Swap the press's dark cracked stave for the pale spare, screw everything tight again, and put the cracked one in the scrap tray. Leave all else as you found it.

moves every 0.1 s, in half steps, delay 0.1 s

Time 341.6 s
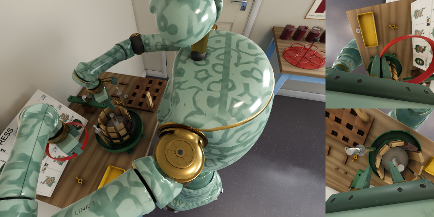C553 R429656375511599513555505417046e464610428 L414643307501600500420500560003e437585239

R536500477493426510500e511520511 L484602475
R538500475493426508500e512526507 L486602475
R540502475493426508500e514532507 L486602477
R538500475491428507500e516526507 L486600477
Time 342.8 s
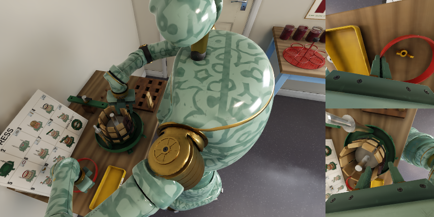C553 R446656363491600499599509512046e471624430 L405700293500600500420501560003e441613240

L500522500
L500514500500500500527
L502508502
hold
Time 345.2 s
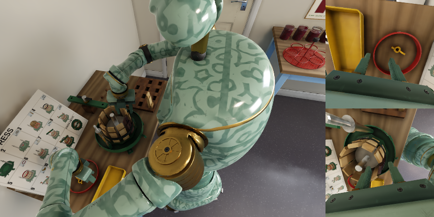C553 R446656363491600499599509511046e471624430 L402691302499600495404500526050e435609248

L486450559488426499500
L488448559488424497500
L492450562490424497500
L497454564490424497500
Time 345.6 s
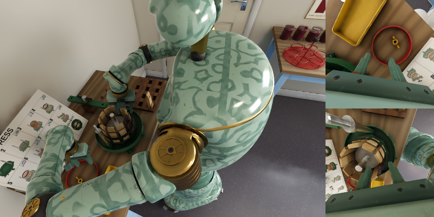C553 R446656363491600499599509512046e470624430 L399680315505599487404501471050e427602263

L503456568490426495500
L505458571490426493500
L507458573493426491500
L509460573493426491500
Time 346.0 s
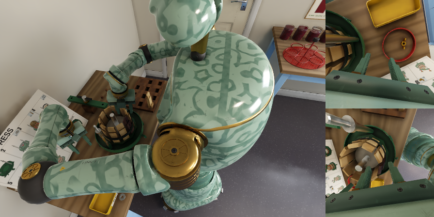C553 R446656363491600499599509511046e470624430 L399670330517598486435500424050e424595280

L509460573495426490500
L509460575497426490500
L507460573499428492500
L505462567499434492500e506494534
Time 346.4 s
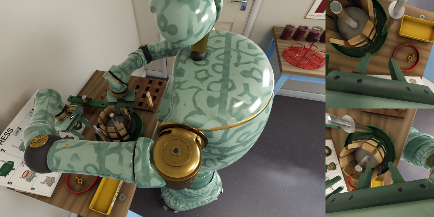C553 R446656363491600499599509511046e470624430 L401662347529595496485500401050e425591293

L504472552501450492500e504508522
L504484534500468496500e503512510
L503492516500484498500
hold
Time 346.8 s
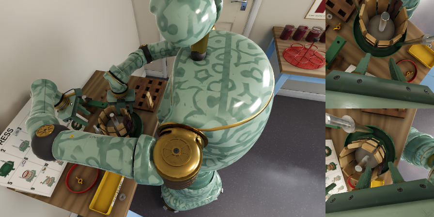C553 R446656363491600499599509511046e471624430 L401656357533594506518500402050e425592296

L500498500502500500500
L500498498
hold
hold
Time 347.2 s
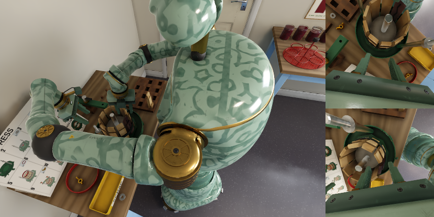C553 R446656363491600499599509511046e471624430 L401656357534594507519500402050e425592296

R500520500498500504500 L506522500
R498542502497500510500 L512546501
R498562502499500514500 L516566503
R498572500499500514500 L516576503
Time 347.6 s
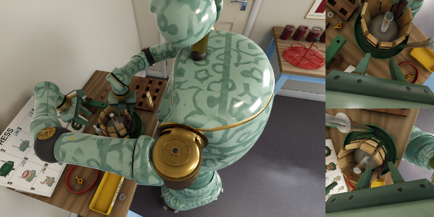C553 R445663364486599498598514511046e477634430 L403663357534594507519500402050e426598296

R500576498 L514578503
R500572498500498506500 L512572503
R500554500 L510554503
R500532500500500502500 L508532501
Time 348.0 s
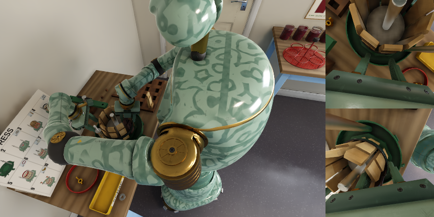C553 R445679363481598497597519512046e487646427 L406679358534594507519500402050e428607298

R496514500e511512493 L508512501
R492504497 L510504501
R492498497 L508500501
R492496497 L510498503
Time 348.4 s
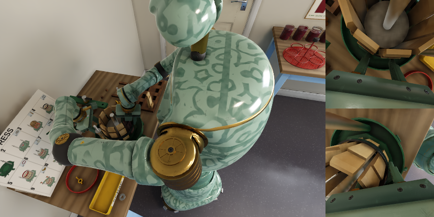C553 R444682363481598497597519512047e488648426 L407682358533594506519500402051e428608298

R492490499 L510490503
R492480499500500502492 L510482503
R492464499 L510468503
R492452501500502502492 L514456505
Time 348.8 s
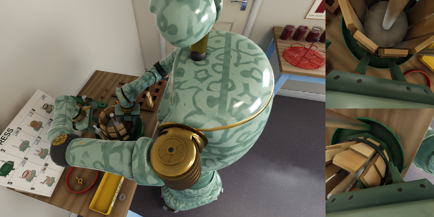C553 R444679363482598497598518512042e486645427 L407680357532595506519500402051e427605296

R494444502500502496500 L514448505
R494440502501502490493 L516444507
R496440500503500486500e452440502 L514440505
R494440502503500486500 L514440505
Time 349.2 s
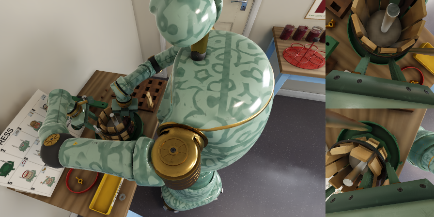C553 R445668363490600498599510512033e476634428 L406668357531595506519500402051e425598294

R496442502503502488500 L514444505
R498450500501502490468 L514452503
R496468500 L512470503
hold
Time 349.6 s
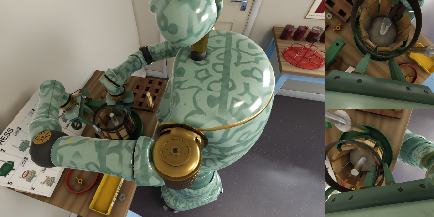C553 R447658363502600499599498512003e470623429 L405657356530595506520500402051e425592292

L525498512
hold
R490496503
R500496504 L523500510
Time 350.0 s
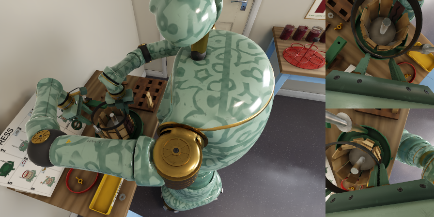C553 R447657363503600499599498512003e470623430 L405657357530595506520500402051e425592292

R506496504 L516500507
R508496503 L506500504
R506498500500500502500
hold
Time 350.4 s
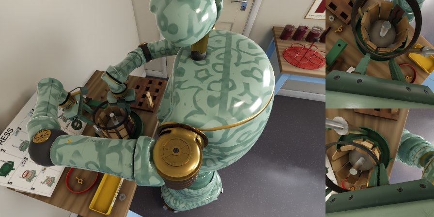C553 R449657364500600499599500512003e470622431 L406657358533594507519500402050e425593293

hold
R502496500
L498496498
R500486500 L482486495
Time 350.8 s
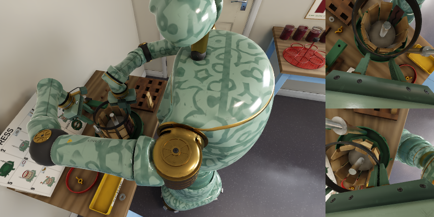C553 R449657364500600499599500512003e470622431 L406657358534594507519500402050e425593293

R500474500e490482499 L466478494
R500466500e488474501 L476484496
R502456500e484460503
R502430498e478436504 L500498500
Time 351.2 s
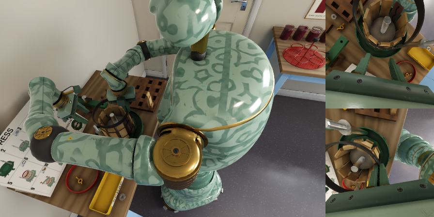C553 R449652364500600499599500512003e468616432 L401654357534594507519500402050e425592295

R502410500e475406508
R507410515e488398523
R515424535e507418539 L504500500500502500480
R527448564e530452562 L510500501500510502500
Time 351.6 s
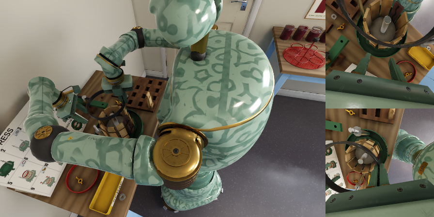C553 R450634366500600499599500512003e465597437 L401654357534594507519500402048e425592295

R536476587e550482580 L520500499500522504500
R541492601e570484591 L532498496499540508500
R542498605e584484592 L542498497501558510500
R544500606e594496587 L548500496501566510500e500490494
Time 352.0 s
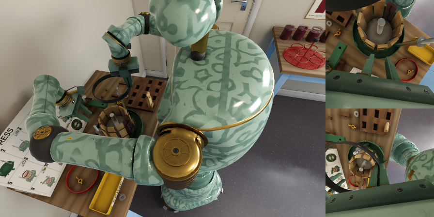C553 R457629385500600499599500512003e480593456 L407654356530595499496501400030e425591294

R544500608e604506580 L550500496503568512500
R544500608e613508570 L552500498505570510500
R545504604 L552500498505572510500
R539522593 L552500500507570511500
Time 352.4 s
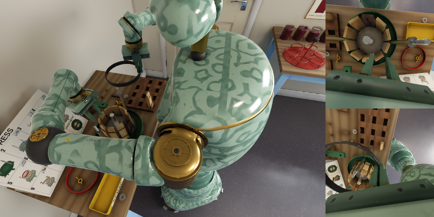C553 R466629408500600498599500512003e504595471 L417654356518598489446501416030e425590292

R534544581504502500500 L552500502509570509500
R525570564 L552500502510570507500
R520590550502500500500 L552500500510570505500
R517600541 L552500502510570503500
